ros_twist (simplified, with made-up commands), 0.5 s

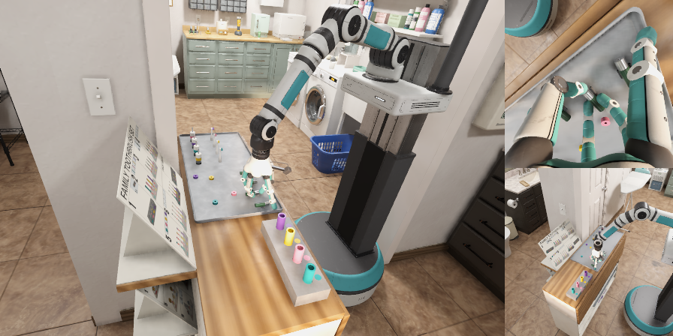R 654 169 19, 0 0 -100, 100 -8 -1, 24, tips 0 -18 145, 99 -32 140, 13 17 146, -13 16 146, -97 -31 142. Base. Camera 1023 910 632, -36 -77 -53, -93 37 9

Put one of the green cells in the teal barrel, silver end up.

twist: {linear: {x: 0.004, y: 0.069, z: 0.111}, angular: {x: 0.21, y: -0.24, z: -0.43}}
gripper: {position: 0.018}
thumb: {thumb_x: 0.000, thumb_y: 0.003, thumb_z: 0.001}
index: {index_x: 0.000, index_y: 0.000, index_z: 0.000}
middle: {middle_x: 0.004, middle_y: -0.002, middle_z: -0.001}
ring: {ring_x: -0.004, ring_y: -0.003, ring_z: 0.001}
little: {little_x: 0.000, little_y: 0.000, little_z: 0.000}
cmd_vel: {linear: {x: 0.000, y: 0.000}, angular: {z: 0.000}}
